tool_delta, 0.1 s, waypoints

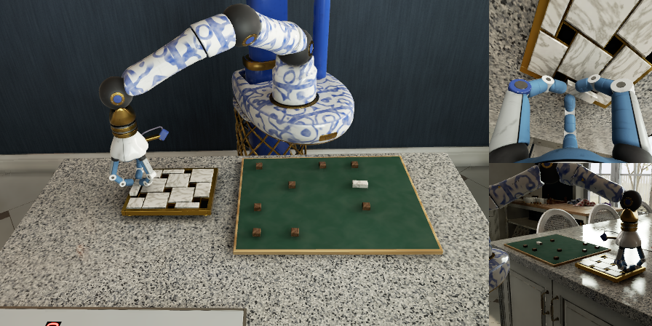R -310 660 894, 0 100 -1, -4 -1 -100, 17, tips 0 -15 132, 15 8 133, -15 7 133. Base. Camera 694, -3 56 82, 100 5 0

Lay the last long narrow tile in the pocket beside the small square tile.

R501500503500500501486t500501500i491498494m510499494 B500500500
